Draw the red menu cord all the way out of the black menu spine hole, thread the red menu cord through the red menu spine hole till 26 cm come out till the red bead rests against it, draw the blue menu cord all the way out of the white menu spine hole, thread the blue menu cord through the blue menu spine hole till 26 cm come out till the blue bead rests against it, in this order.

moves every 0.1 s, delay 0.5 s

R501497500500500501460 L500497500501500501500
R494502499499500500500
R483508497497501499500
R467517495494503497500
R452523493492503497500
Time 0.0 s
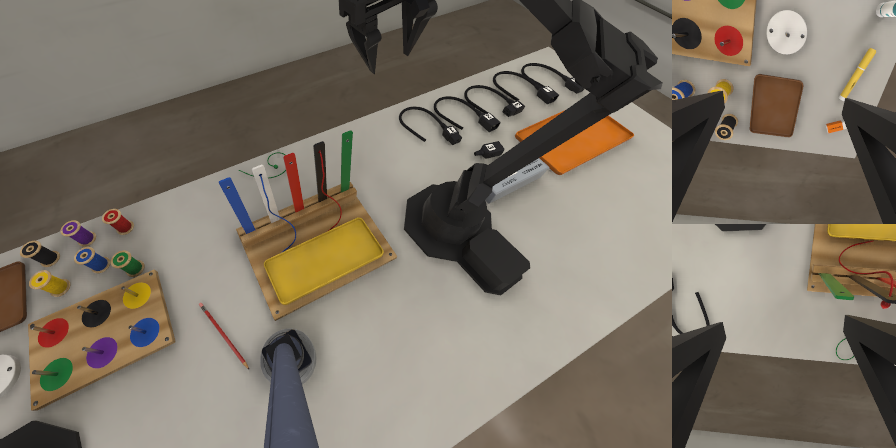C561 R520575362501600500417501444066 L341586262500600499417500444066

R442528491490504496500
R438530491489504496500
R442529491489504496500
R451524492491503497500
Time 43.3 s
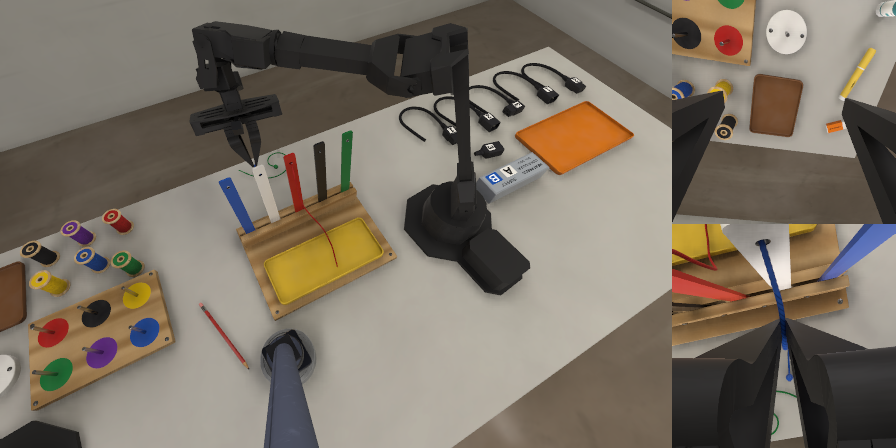C561 R460615345506594465404496473002 L341586262500600499417500444066

R487510490
R491517496
R497509499
hold
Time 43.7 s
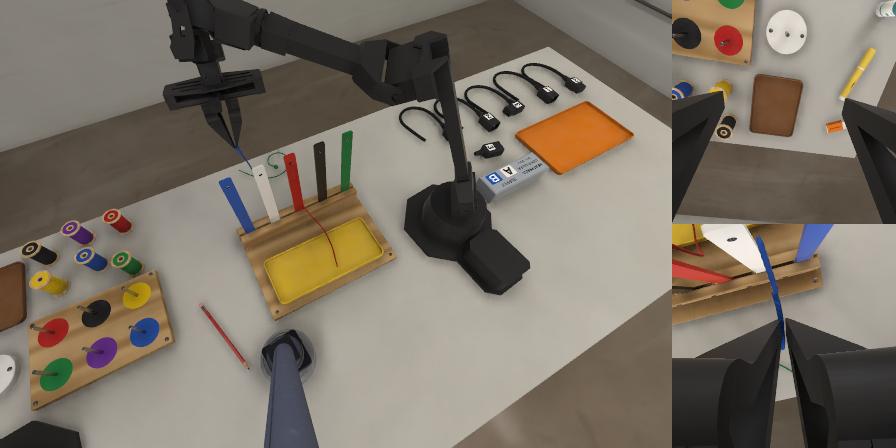C561 R452601344500596473404493474002 L341586262500600499417500444066

R502490498501500504500
hold
hold
hold
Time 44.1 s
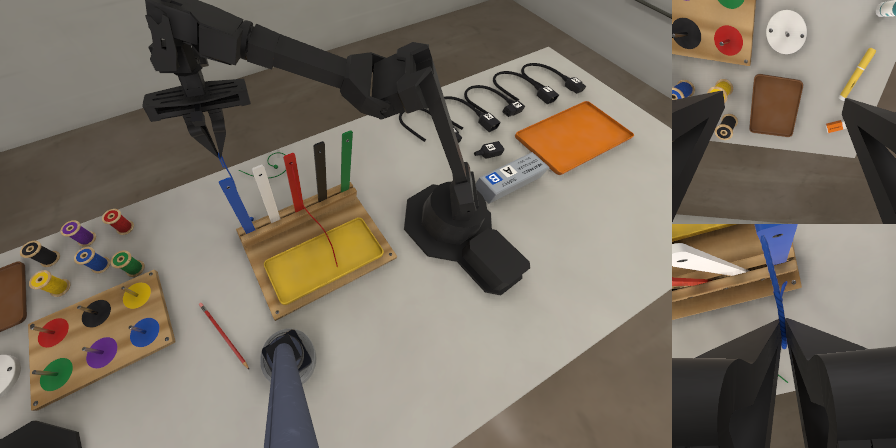C561 R447608341498597475404492473002 L341586262500600499417500444066

hold
hold
hold
hold
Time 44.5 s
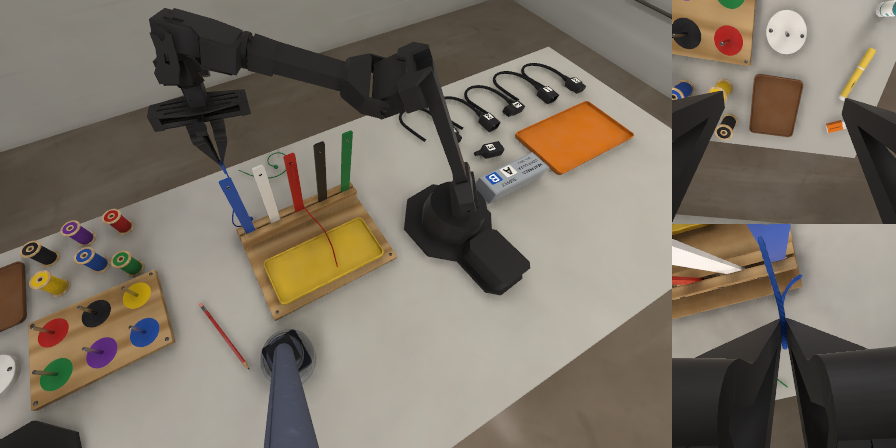C561 R447610341499597476404492474002 L341586262500600499417500444066

hold
hold
hold
hold
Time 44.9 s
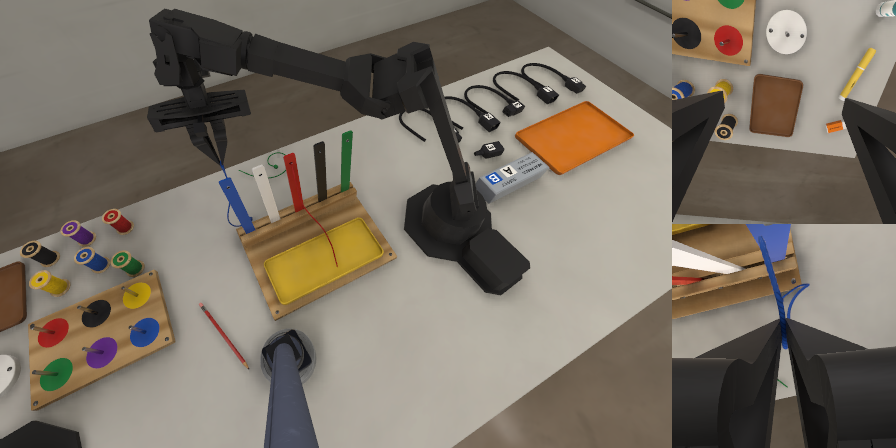C561 R447610341499597476404492474002 L341586262500600499417500444066

hold
hold
hold
hold
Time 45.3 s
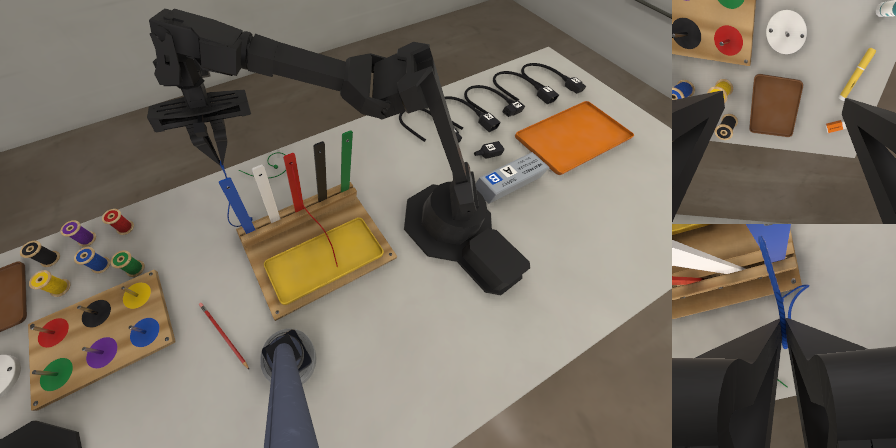C561 R447610341499597476404492474002 L341586262500600499417500444066

hold
hold
hold
hold
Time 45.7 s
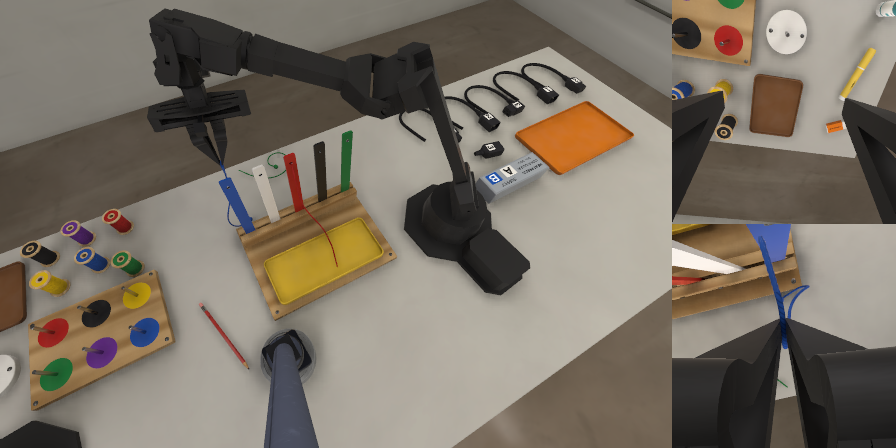C561 R447610341499597476404492474002 L341586262500600499417500444066

hold
R502486499
R498497498500500503500
R495508496500500502500
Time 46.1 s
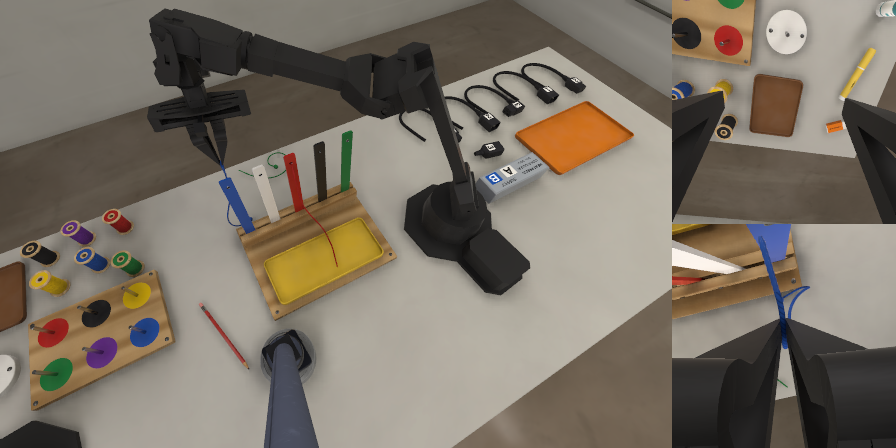C561 R447610341499597476404492474002 L341586262500600499417500444066

R496505494
R499498493500500503500
R501494494
hold
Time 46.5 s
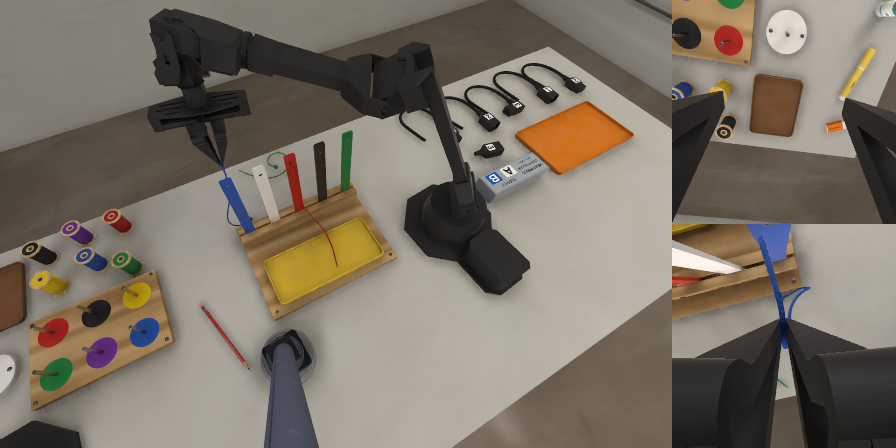C561 R447610341498597476404492474002 L341586262500600499417500444066

R502488498501500504500
R502487498
hold
hold
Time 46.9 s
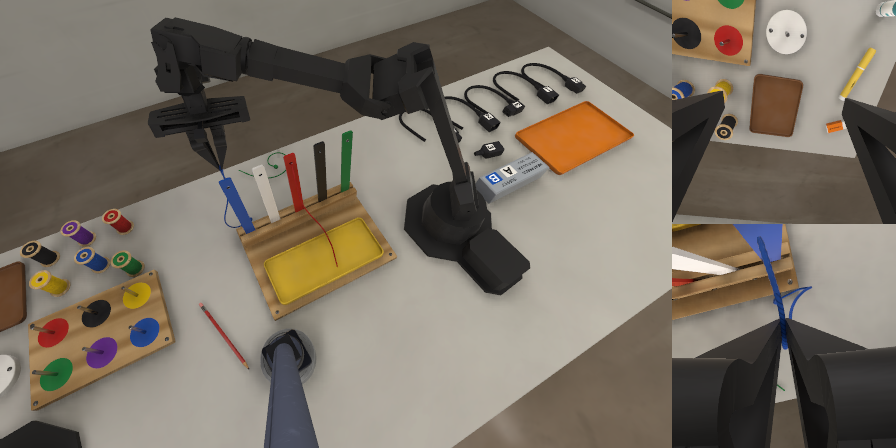C561 R446613339498597475404492474002 L341586262500600499417500444066

hold
hold
hold
hold
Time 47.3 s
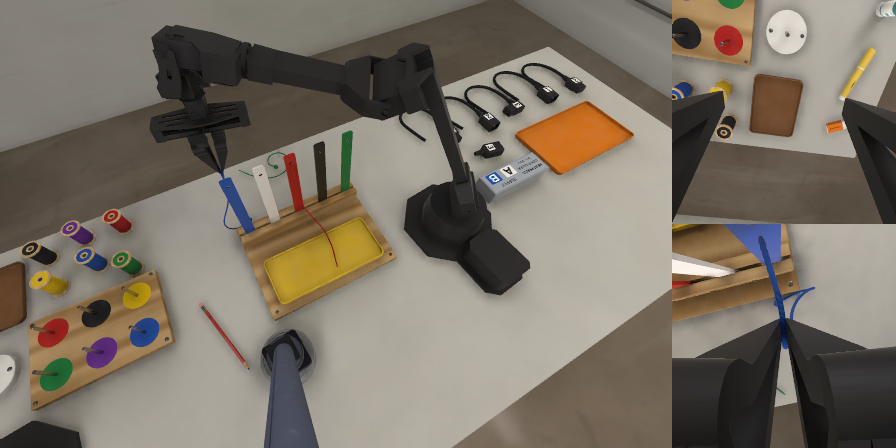C561 R446614339498597476404492474002 L341586262500600499417500444066

R503483496500500504500
R504482494
R506482490
R508481487
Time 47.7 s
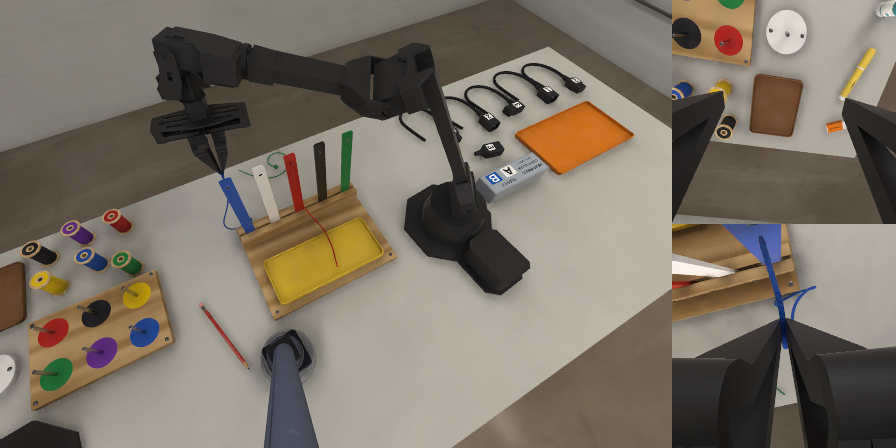C561 R446614339498597476404492474002 L341586262500600499417500444066

R509480485
R510480484
R509481485499500504500
R508483487498500503500
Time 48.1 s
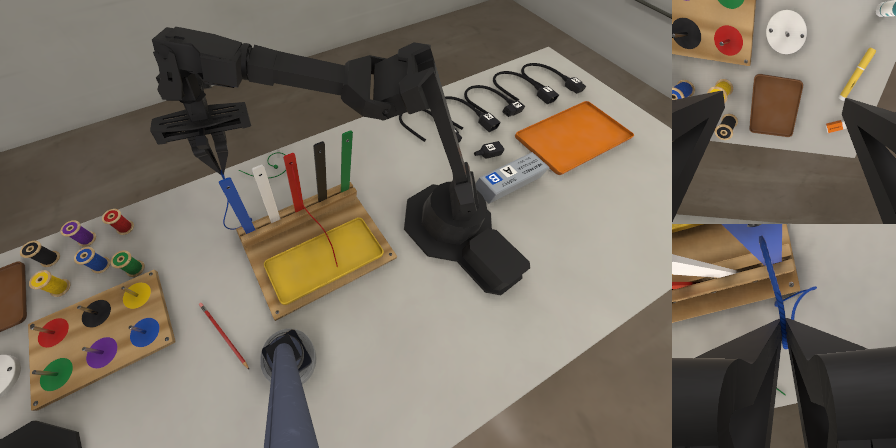C561 R447614339499597476404492474002 L341586262500600499417500444066

R505489491494500500500
R502494496489500497500
R501497498485499494500
R499500501482500492500
